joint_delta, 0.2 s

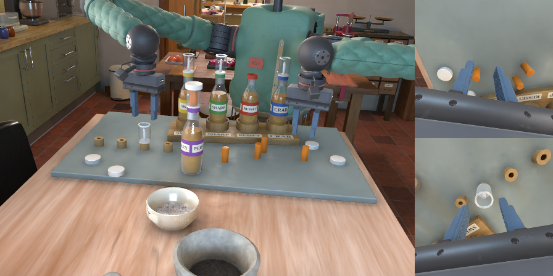R joints 113 42 -109 99 -74 84 -126, 802 -194 1053, 0 0 -100, 0 -100 0, 51. L joints 101 53 -91 111 -82 95 -122, 723 250 1056, 0 0 -100, 0 -100 0, 36. Torso joints 610. Base. Camera 1735 361 1449, -86 -33 -40, -37 93 4

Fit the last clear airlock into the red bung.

R498500499500497498500500 B500500500
